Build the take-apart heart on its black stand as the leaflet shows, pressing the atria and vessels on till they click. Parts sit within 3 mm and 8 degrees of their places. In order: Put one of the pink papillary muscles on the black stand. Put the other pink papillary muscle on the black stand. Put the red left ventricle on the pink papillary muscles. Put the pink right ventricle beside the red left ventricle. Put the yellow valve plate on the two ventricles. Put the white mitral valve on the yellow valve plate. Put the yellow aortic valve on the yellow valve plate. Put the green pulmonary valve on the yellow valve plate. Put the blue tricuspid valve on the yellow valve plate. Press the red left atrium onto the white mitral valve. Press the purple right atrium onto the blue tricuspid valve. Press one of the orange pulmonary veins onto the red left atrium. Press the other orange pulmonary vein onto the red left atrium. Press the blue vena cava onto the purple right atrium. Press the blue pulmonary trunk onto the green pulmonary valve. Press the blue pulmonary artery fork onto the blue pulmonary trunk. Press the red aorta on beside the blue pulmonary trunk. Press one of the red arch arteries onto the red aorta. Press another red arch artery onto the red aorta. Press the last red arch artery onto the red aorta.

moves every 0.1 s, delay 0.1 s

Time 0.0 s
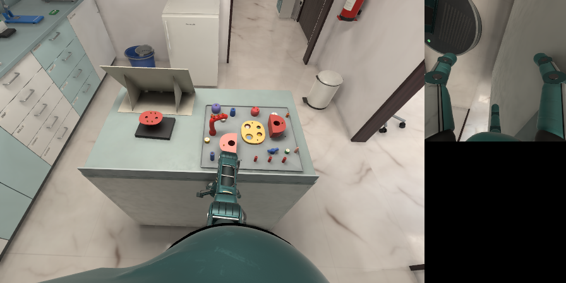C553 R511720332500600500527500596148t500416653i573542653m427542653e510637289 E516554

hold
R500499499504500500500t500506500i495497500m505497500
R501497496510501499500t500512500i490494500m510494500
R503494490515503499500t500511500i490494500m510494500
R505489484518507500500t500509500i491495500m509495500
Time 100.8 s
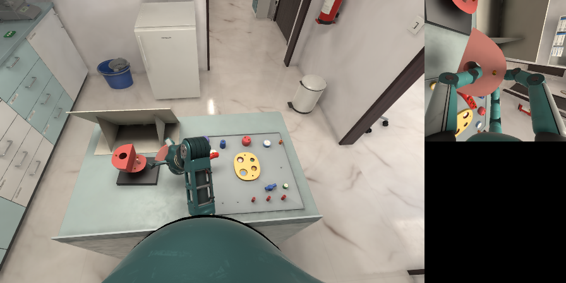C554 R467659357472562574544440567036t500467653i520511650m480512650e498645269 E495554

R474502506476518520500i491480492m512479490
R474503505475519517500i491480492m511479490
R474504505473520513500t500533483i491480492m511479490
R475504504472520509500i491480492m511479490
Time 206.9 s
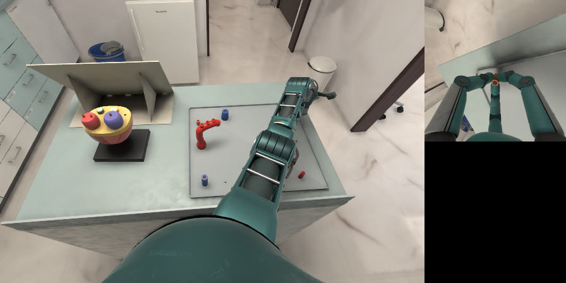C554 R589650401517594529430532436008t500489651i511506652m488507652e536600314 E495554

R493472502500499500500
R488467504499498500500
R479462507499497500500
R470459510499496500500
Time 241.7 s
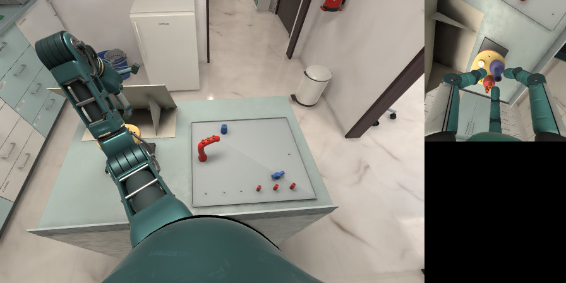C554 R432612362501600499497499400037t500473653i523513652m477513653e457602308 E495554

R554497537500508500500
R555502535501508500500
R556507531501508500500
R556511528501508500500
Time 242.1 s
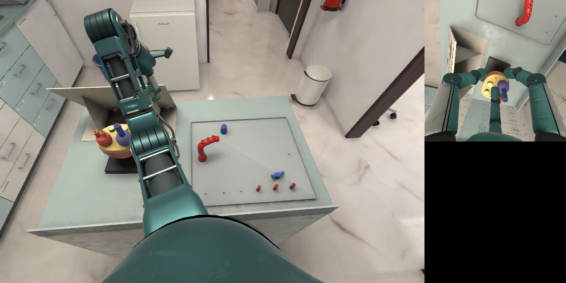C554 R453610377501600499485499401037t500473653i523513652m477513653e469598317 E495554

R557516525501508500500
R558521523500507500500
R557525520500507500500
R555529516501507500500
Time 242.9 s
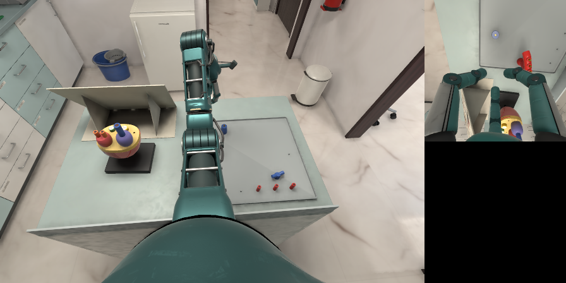C554 R496628394500600499466499406038t500473653i523514652m477513653e496604321 E495554

R531552504501504500500
R522551502
R513547501501501500500
R508540501
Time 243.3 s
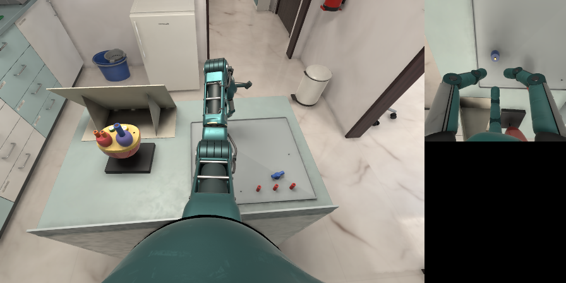C554 R511649396500600499460499408038t500473653i523514652m477513653e503611317 E495554

R504531500
R502523500
R500513500
R500505500500501500500
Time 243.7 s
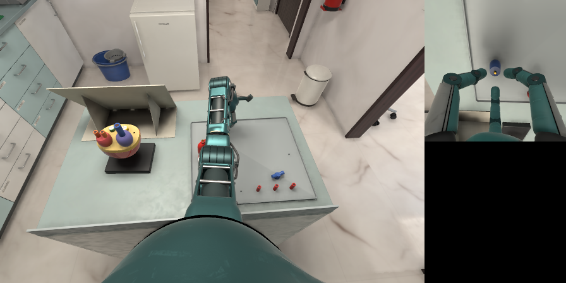C554 R515666397500600500460500408038t500473653i523514652m477513653e504614315 E495554

hold
hold
R499505500
R499511500
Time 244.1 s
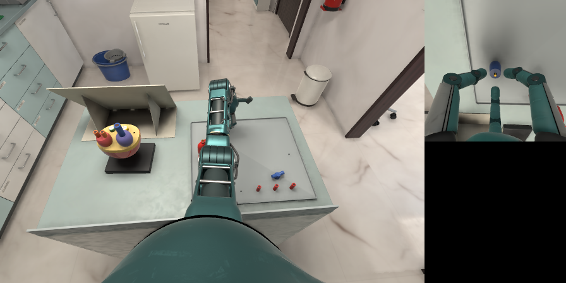C554 R515667397500600500459500409038t500473653i523514652m477513653e504614315 E495554

R500516500
R500518500500500499500
R500516500
R499512500
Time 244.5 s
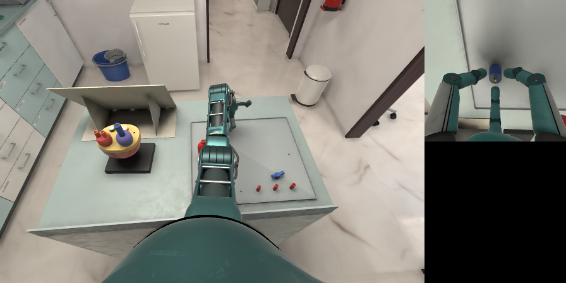C554 R515673397500600499459500409038t500473653i523514652m477513653e504614315 E495554

R500506500
hold
R500500500
Rt500503500i498499500m503498500
Rt500509500i493496500m508496500
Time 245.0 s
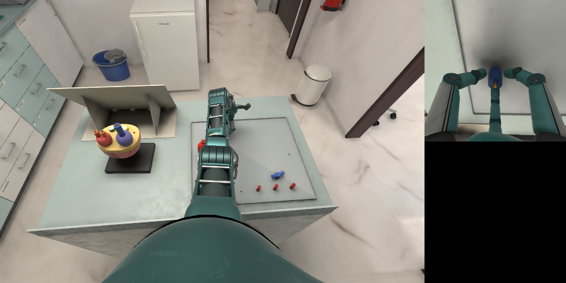C554 R515676397500600500459500409038t500473653i523514652m477513653e504614315 E495554

Rt500512500i490494500m511494500
Rt500508500m507496500
Rt500507496i491495495m510494494
Rt500516490i479488486m522487485
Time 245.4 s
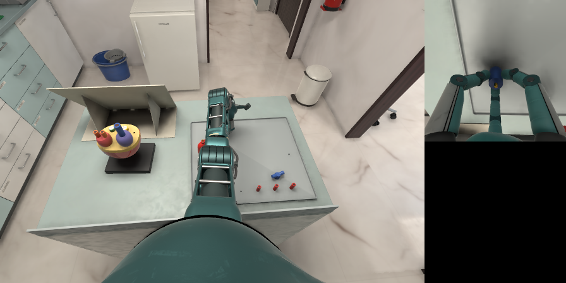C554 R515676397501600500459500409024t500480654i519511654m482510654e504614315 E495554

Rt500524485i470483477m531482476
Rt500524486i469482477
R500500500
hold
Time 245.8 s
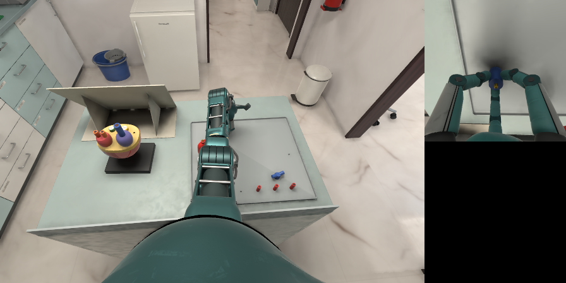C554 R515677397500600500459500409021t500482651i517510652m484510652e504614315 E495554

hold
R500495500
R500490500
R500487500
R500487500
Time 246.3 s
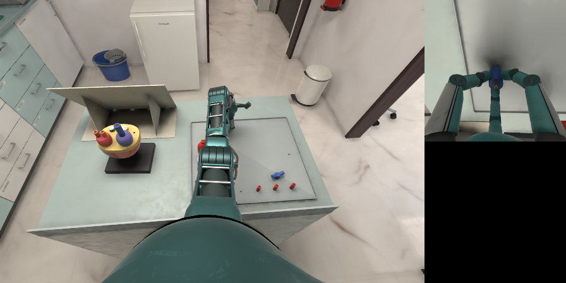C554 R515674397501600500459500409021t500482651i517510652m484510652e504614315 E495554

R500491500
hold
hold
hold
R496491496
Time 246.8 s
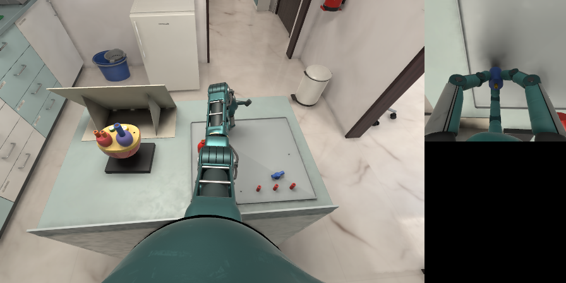C554 R515671397500600500459500409021t500482651i517510652m484510652e504614315 E495554

R492482492
R486476486
R482474482
R475470477
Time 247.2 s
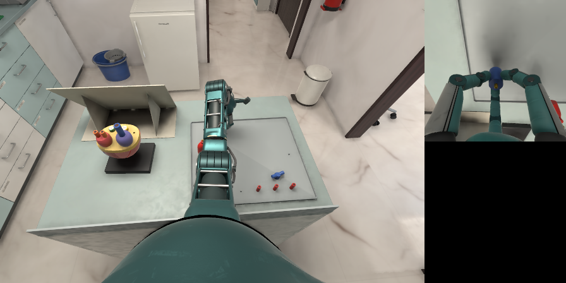C554 R512666394500600500459500409021t500482651i517510652m484510652e502617312 E495554

R468466473
R462464470
R458462470
R455461473499499500500
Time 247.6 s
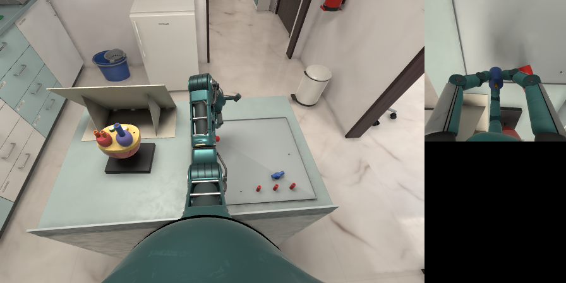C554 R499651383501600501459501409021t500482651i517510652m484510652e496623307 E495554

R453461477
R452461483
R451460490498499500500
R450460500498496500500
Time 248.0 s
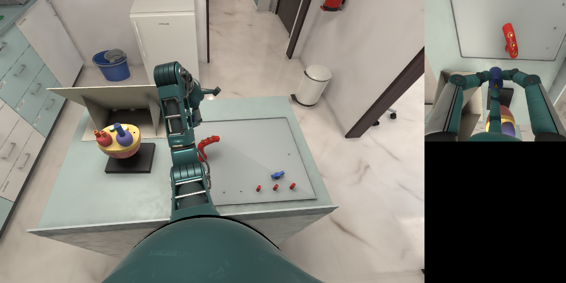C554 R483637374501600501460501408021t500482651i517510652m484510652e485620308 E495554

R449462508499493500500
R448471511499484501500
R447484508499475501500i469483478m531483477
R445499497500471501500
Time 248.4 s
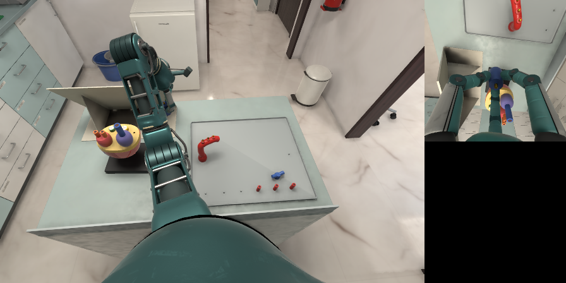C554 R459620375501600499471499404021t500482651i517510652m484510652e472607314 E495554

R442510487500472501500
R440517483500476501500
R440517486500481501500
R444517491500486501500
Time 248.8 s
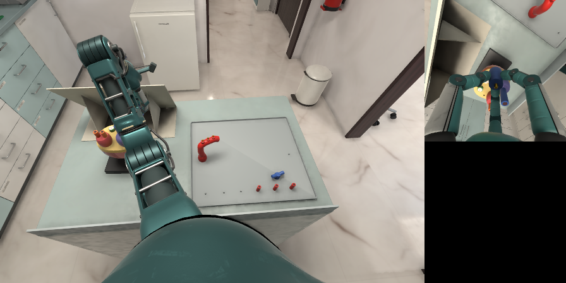C554 R435623371501600498510498401021t500482651i517510652m484510652e462605310 E495554

R450515496500490501500
R458515500500494501500
R468513502501497501500
R481514502
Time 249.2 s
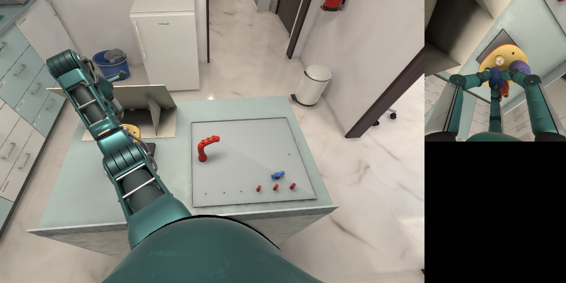C554 R414629369501600498526498403021t500482651i517510652m484509652e454601306 E495554

R493514501
R500509500
R501503501
hold
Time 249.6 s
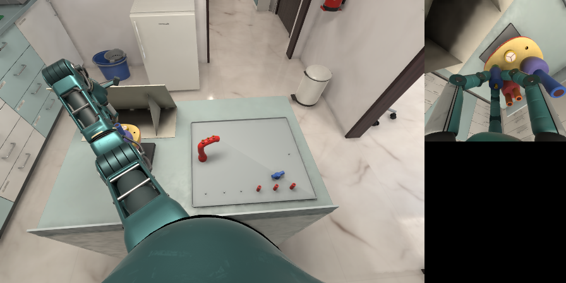C554 R409635369501600498527498404021t500482651i517510652m484510652e452601305 E495554

hold
R501502500
R501503499499500500500
R501504500
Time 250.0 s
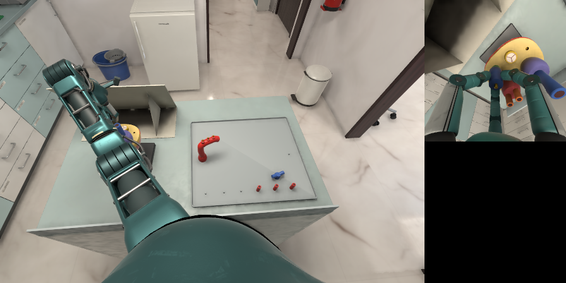C554 R409635369500600499527499404021t500482651i517510652m484510652e452601305 E495554

R500503500
R500504500
R500503499
R500502500t500522488i469483478m531483477
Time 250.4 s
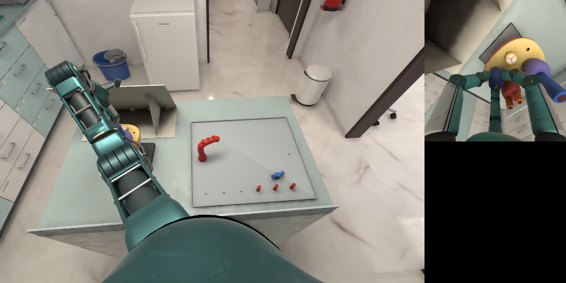C554 R409636369500600498527498404021t500482651i517510652m484510652e452601305 E495554

Ri469483478m531483477
R500500500i469483478m531483477
Ri469483478m531483477
Ri469483477m531483476
R500502500i469483477m531483476
R500504500i469483477m531483477
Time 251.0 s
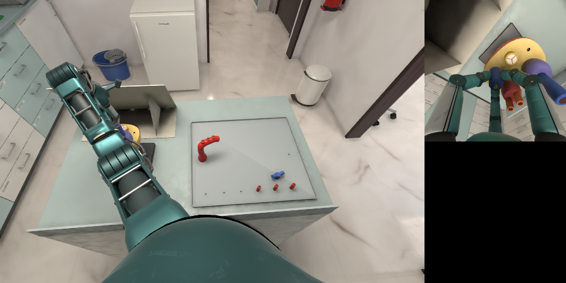C554 R409637369500600498527498404021t500482651i517510652m484509652e452601305 E495554

R500505500i469483477m531484477
R500504500i469483477m531484477
R501504500i469483477m531484477
R501504500i469483477m531484477
